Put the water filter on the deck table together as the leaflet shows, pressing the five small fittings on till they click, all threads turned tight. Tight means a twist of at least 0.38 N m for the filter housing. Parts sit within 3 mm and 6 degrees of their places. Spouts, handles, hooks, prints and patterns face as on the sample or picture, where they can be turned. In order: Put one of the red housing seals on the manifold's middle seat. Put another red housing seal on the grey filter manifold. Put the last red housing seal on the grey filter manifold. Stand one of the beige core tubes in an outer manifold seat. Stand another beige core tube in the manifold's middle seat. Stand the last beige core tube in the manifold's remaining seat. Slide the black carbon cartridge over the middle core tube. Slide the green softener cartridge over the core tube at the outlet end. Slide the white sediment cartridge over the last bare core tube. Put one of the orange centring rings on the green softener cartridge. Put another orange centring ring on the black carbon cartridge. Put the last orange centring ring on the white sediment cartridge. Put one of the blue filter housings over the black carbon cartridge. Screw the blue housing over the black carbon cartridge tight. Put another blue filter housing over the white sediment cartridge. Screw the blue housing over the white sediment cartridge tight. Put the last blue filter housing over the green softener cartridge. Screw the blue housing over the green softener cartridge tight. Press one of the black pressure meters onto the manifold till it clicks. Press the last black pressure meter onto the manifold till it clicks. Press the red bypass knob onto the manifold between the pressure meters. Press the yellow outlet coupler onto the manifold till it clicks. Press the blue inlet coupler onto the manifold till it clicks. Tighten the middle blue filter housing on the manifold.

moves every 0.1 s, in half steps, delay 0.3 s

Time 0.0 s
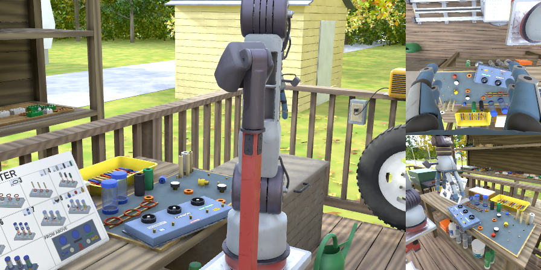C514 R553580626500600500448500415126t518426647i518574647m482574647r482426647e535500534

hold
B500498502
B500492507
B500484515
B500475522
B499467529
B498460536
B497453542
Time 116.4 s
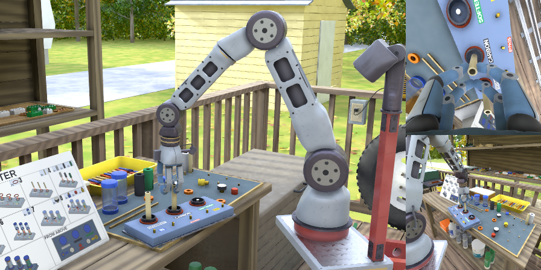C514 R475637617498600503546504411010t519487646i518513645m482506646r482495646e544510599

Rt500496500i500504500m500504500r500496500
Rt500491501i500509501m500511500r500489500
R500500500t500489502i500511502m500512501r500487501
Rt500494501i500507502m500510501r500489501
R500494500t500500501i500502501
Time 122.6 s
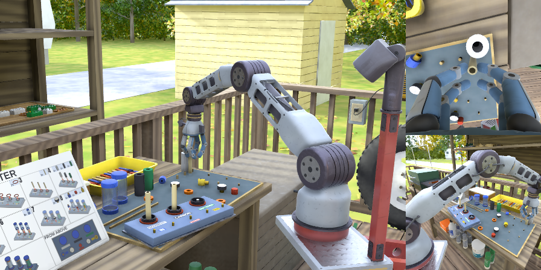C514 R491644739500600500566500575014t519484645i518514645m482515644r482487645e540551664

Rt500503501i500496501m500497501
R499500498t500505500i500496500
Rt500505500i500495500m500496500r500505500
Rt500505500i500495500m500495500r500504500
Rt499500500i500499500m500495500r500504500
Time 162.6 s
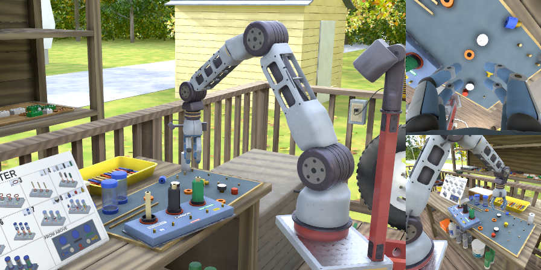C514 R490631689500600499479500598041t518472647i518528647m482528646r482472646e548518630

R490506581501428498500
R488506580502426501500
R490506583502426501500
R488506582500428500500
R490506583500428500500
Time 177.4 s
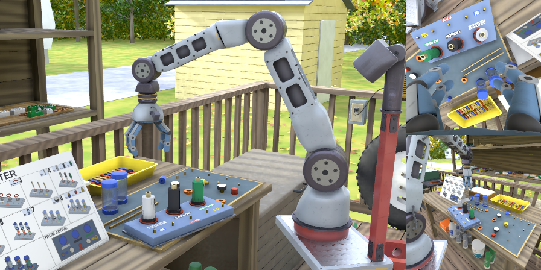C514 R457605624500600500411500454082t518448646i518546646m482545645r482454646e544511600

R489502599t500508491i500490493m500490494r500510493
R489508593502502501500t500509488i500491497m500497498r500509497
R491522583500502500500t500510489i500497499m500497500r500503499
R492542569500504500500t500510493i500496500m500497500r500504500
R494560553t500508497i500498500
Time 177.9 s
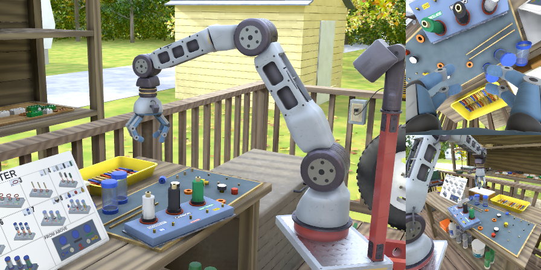C514 R454605650500600500410500456051t518462640i518529631m482528631r482471631e538516611

R496576532502502501500t500506499m500497500
R497590516502502501500t500495503i500497499m500497499r500502499
R499598504t500502500i500499500m500499500r500501500
R500598500500502500500
R501594498500502500500
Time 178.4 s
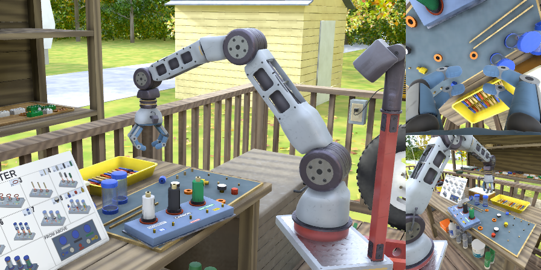C514 R453620664500600500409500458034t518475631i518524631m482524631r482476631e531523620

R500586500i500501500r500499500
R500572500502502501500
R500560500
R499544498
R498528499
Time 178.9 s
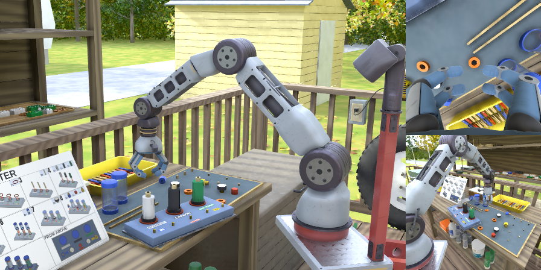C514 R453644664500600500409500459032t518476631i518523630m482523630r482477631e524531625

R500518500
R500510500
R500504500
hold
hold
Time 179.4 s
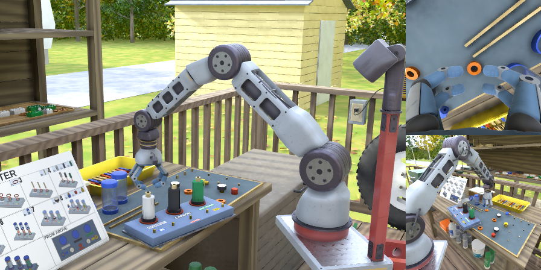C514 R453653664500600500408500460032t518476631i518524630m482523630r482476630e520535626

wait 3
R500510500500508500500
R498522499500514500500
R498536499498514499500
R498542501500512500500t500502500i500498500m500498500r500502500
R499544502500508500500t500505500i500495500m500495500r500505500
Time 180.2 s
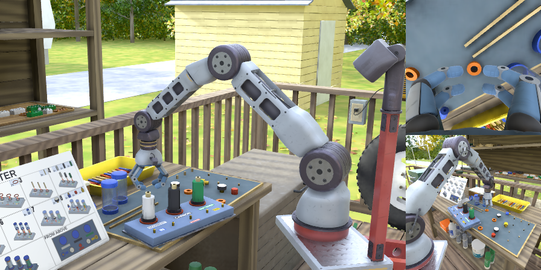C514 R453654664500600500408500462032t518476631i518524630m482523630r482476630e520536627

R500534500
R500520500t500504500i500495500m500495500r500505500
Ri500495500m500495500r500505500
Rt500502500i500495500m500495500r500505500
Rt500503500i500495500m500495500r500505500
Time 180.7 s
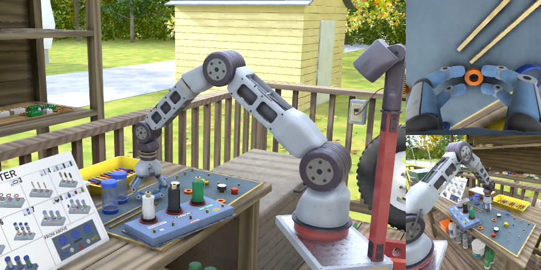C514 R453664664501600500404501470025t518480631i518520630m482520630r482479630e516541629

Rt500504500i500495500m500495500r500505500
Rt500501500i500495500m500498500r500505500
Rt500498500i500495500m500501500r500505500
Rt500498499i500494499r500506499
R500502500i500494499r500506499
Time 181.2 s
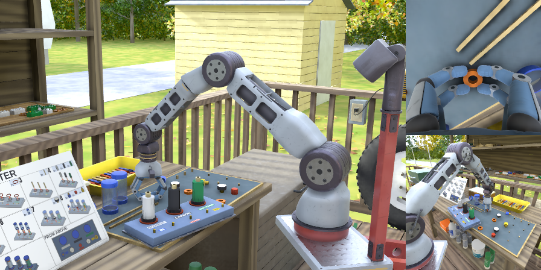C514 R453665664500600500405500470015t518484631i518514631m482514631r482486631e516541629

Ri500494499r500507499
Ri500493499
Rr500508498
Ri500492498r500509497
Rt500502500i500496497m500499499r500505497
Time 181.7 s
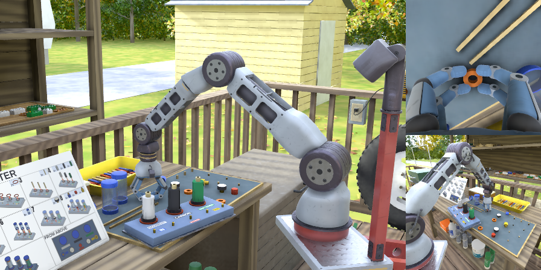C514 R453665664500600500405500470015t518482630i518513632m482515631r482487633e516541629

Rt500505499i500492495m500495498r500508495
Rt500506498i500490493m500493496r500511493
R501498498
R503482497i500489494
R510460495
R524442489m500495498
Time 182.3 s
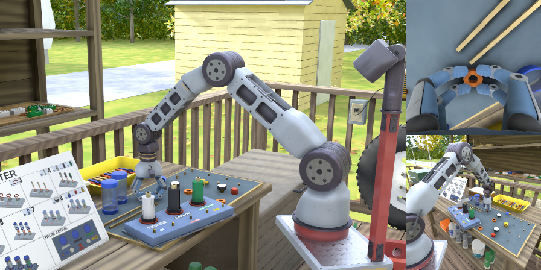C514 R453665664500600500405500470013t518484630i518513633m482513630r482487633e516541629

R539434483i500490495m500496499r500510495
R556424473
R569422467
R581430460
R589444456
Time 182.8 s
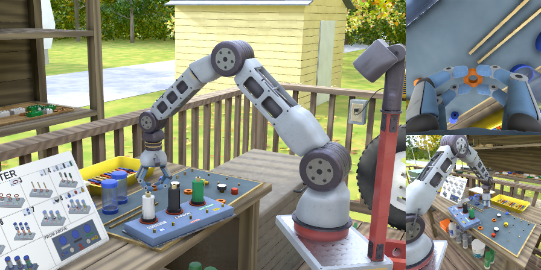C514 R457654662500600500405500470012t518485630i518513633m482513629r482487633e523532625

R596454454
R594464453
R584472459
R569478467
R546484479
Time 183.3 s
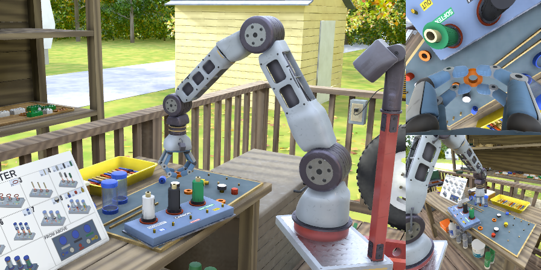C514 R479637651500600500405500470012t518485630i518513633m482513630r482488633e543514615

R527490487
R512496493
R507498496
hold
hold
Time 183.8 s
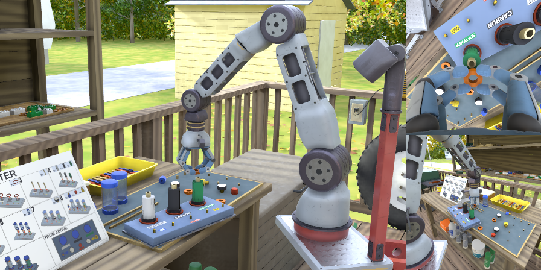C514 R495631643500600500405500470012t518485630i518513633m482513630r482488633e557507607

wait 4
R501500496
R503500490
R502502488
R501502490
R503502490
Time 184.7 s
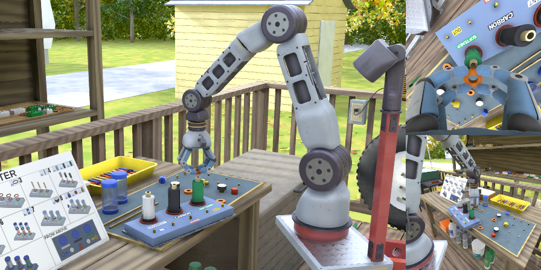C514 R496631643500600500405500470012t518485630i518513633m482513630r482488633e558506607

R503500489498500501500
R503502489
R503502490
R502506492
R501508496
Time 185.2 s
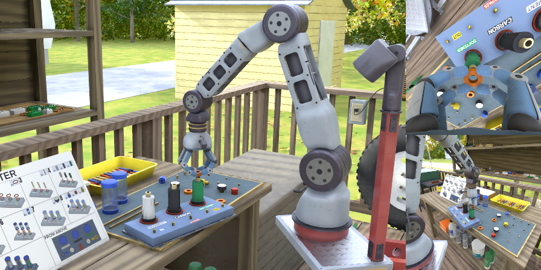C514 R496631640500600499404500470012t518485630i518513633m482513630r482488633e559506605

R500512500
R500510500
R500506500
hold
hold
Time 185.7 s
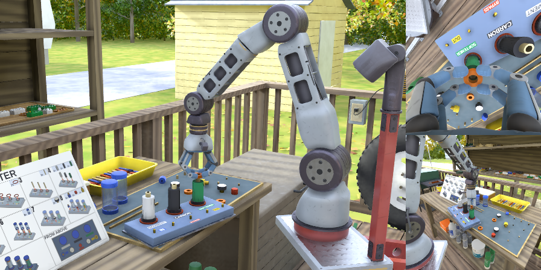C514 R497633638500600499405500470012t518485630i518513633m482513630r482488633e558506605

hold
R500506500
R500512500
R500514500
R500510500
hold
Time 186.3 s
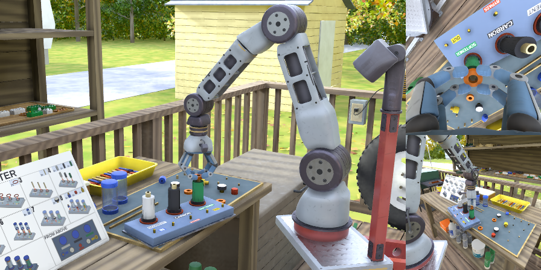C514 R497634638500600499405500470012t518485630i518513633m482513630r482488633e557506606

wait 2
Rt500502499i500491495r500508495
R500498500t500499500i500498497m500501500r500502497
Rt500496501i500505498m500505501r500495498
Rt500495501i500507498m500507501r500493498
Ri500508499m500508501r500492499
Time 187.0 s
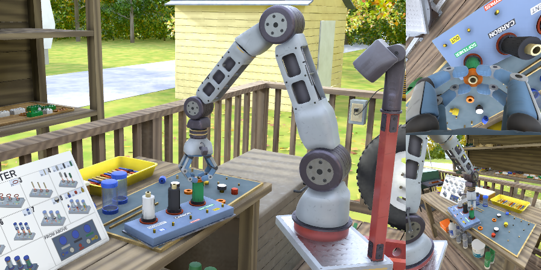C514 R497636638500600499405500470012t519485630i518513633m482513630r482488633e556507606

Rt500498500m500504501
Ri500502500m500502500r500498500
hold
hold
hold
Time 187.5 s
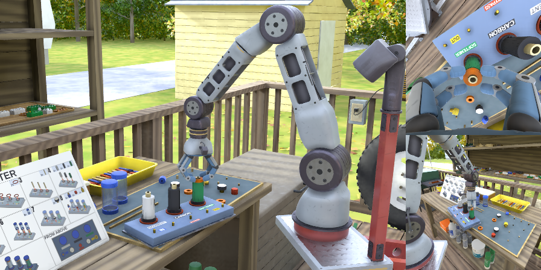C514 R497636638500600499405500470024t519480631i518520631m482520631r482480631e556507606

R500486508500498500500
R495476524t500499500i500501500m500501500r500499500
R488492555500494500500t500497500i500503500m500503500r500497500
R483518583500490500500
R480534600502488501500
R478540606502488501500
R476550606502486499500
